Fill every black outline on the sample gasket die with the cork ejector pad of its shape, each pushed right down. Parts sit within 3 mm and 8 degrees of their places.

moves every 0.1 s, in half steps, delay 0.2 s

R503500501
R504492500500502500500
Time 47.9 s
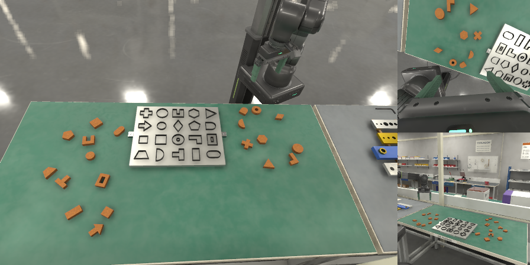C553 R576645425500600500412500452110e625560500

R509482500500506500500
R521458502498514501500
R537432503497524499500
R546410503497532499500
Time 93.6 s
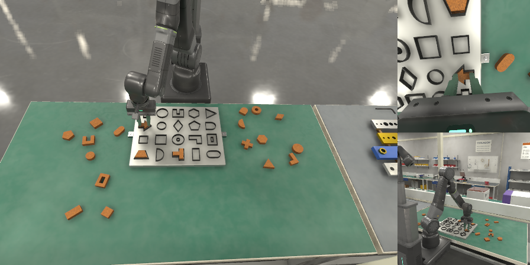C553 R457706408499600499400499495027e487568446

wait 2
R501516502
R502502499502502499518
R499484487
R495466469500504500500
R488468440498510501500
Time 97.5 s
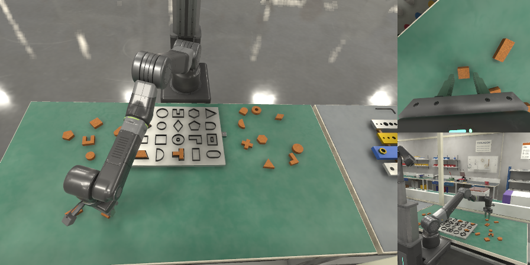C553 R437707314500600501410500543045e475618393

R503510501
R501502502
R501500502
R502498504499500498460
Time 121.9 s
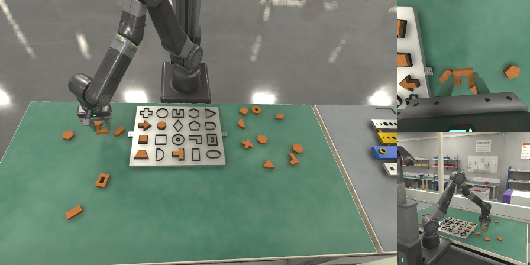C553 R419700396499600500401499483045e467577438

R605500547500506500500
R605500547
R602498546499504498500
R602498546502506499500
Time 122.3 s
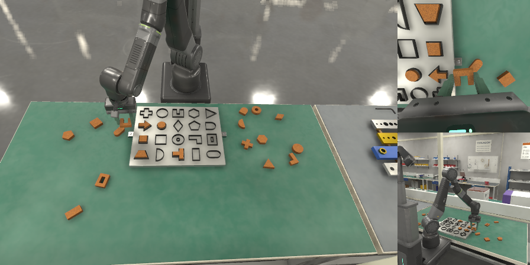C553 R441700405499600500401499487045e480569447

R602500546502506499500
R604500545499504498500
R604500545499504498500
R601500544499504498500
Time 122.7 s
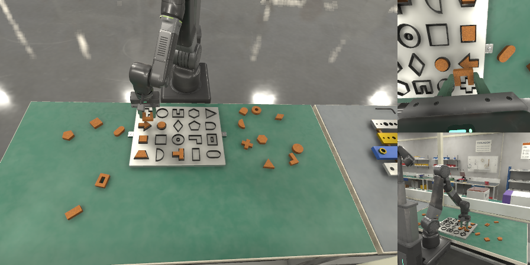C553 R460699414499600500400499490045e491565456

R596504542499504498500
R585508536502504499500
R568512528
R544510519501502497500
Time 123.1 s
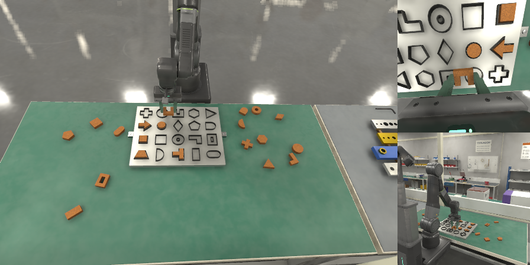C553 R484700424499600500400499494045e500562467

R524506509
R510502502
R503502501500500500500
R500500500
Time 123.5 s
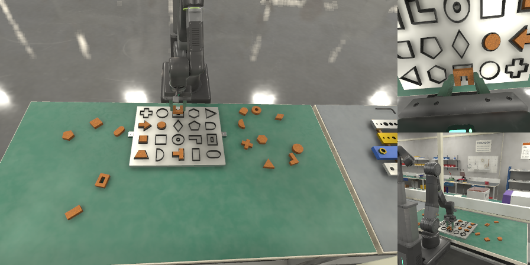C553 R493702428500600500400500495045e503561469

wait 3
R499500498
hold
R497502499
hold
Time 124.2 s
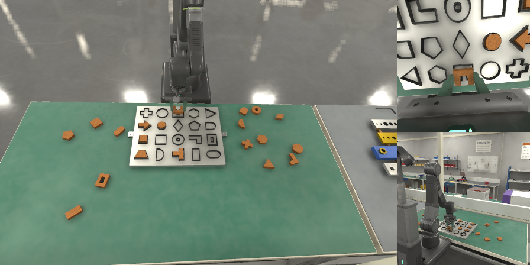C553 R493702428500600500400500495045e503561469

R500500500
hold
hold
R500502500
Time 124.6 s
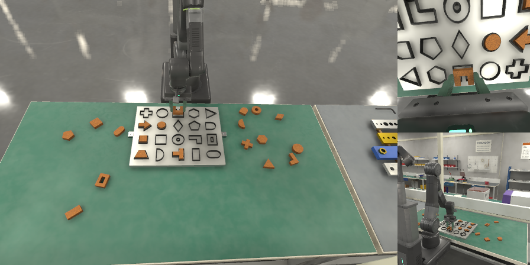C553 R492702428500600500400500495045e503562469

R503508501
R503512501
R500514500
R500514500
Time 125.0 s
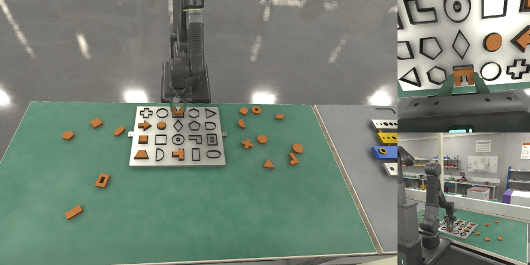C553 R493703428500600500400500495045e503562467

R500510500
R500506500
R500506500500500500510
R500506500501500502507
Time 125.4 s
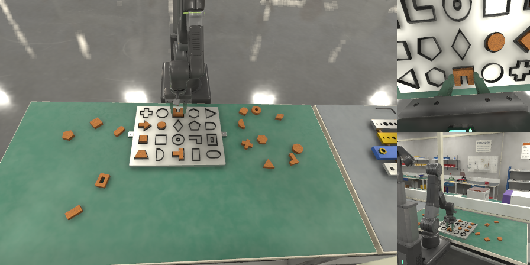C553 R493705428500600500400500495045e504562464

hold
hold
R500506500500500500500
hold
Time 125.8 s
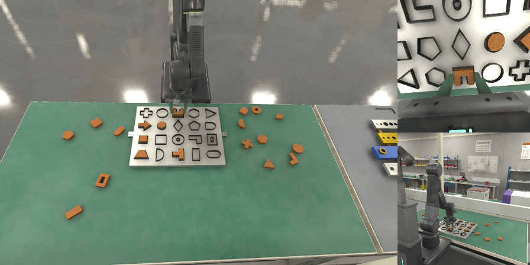C553 R493706428500600500400500495052e504562464

R499492503
R501482502
R500478500
R500484500
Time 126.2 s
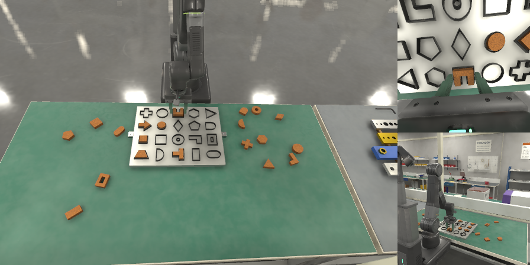C553 R493705428500600500400500495052e504563463

R500492500
hold
hold
R500500500500500500473
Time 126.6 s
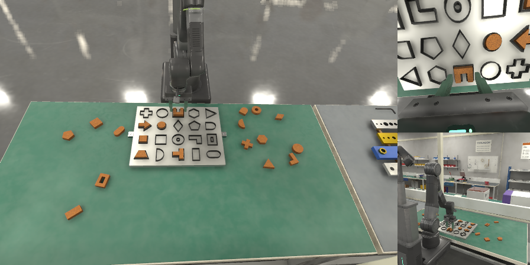C553 R493702428500600500400500495052e503562469

hold
hold
hold
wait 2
R500502500
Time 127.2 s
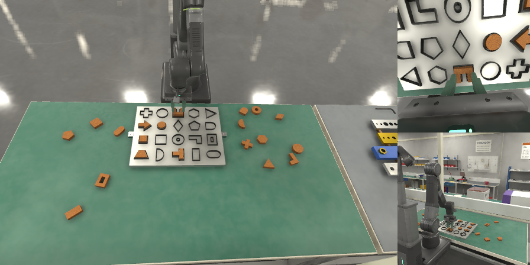C553 R493702428500600500400500495026e503562469

R500508500
R500516500
R500516500
R500512500
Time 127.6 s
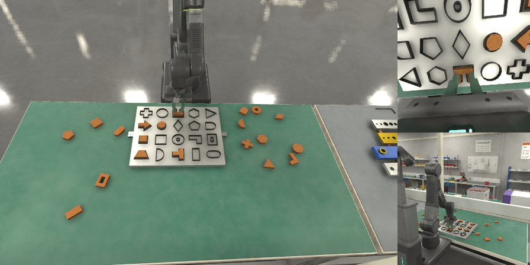C553 R493704428500600500400500495025e503562467

R500516500
R500520500
R500526500
R499530498
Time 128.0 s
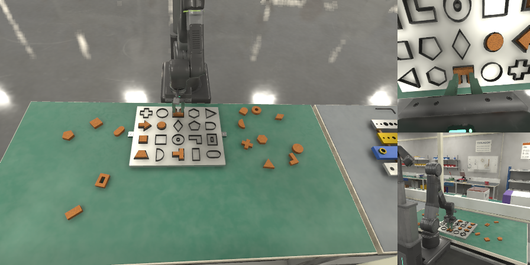C553 R493704428500600500400500495025e503562465

hold
R500522500
R500522500
hold
R500520500
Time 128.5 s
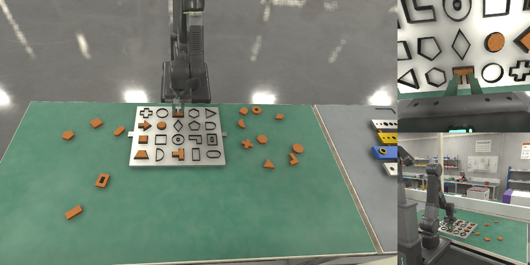C553 R493706428500600499400500495025e504562463

R500512500
R497500499503500501529
R486484498500498500500
R470466496500492500500
R441468492500486500500
R417482483500480500500
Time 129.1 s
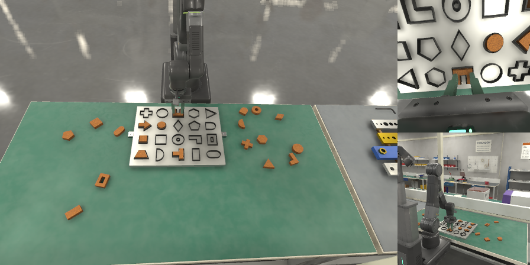C553 R492704427500600500400500494038e503562466

R401494481501476502500
R395498482501474502500
R393500483501474502500
R392500481501476502500
